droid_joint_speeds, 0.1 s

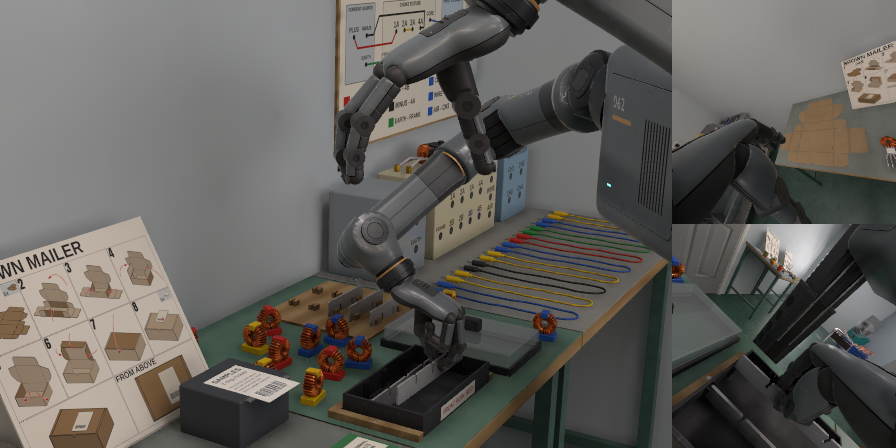R joints 19 71 -52 98 -76 85 50, 305 -250 59, -6 9 -99, -85 53 10, 0, tips 17 39 123, 24 54 124, 6 51 124, -14 42 56. L joints 20 90 17 123 87 -90 38, 493 352 503, 0 0 -100, -100 0 0, 96, tips 17 13 122, 29 -106 123, 6 -107 125, -18 -107 121. Torso joints 736. Base. Camera 690 1203 687, -14 -95 -27, -99 14 1

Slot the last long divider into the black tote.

[0.04, -0.11, -0.07, -0.14, -0.04, 0.04, 0.00, 1.00, 0.000, 0.000, 0.000, 0.000, 0.000, 0.000, 0.000, 0.000, 0.000, 0.000, 0.000, 0.000, 0.01, 0.01, -0.01, 0.01, 0.00, 0.00, 0.01, 0.00, 0.000, 0.000, 0.000, 0.000, 0.000, 0.000, 0.000, 0.000, 0.000, 0.000, 0.000, 0.000, 0.000, 0.000, 0.000, 0.00]
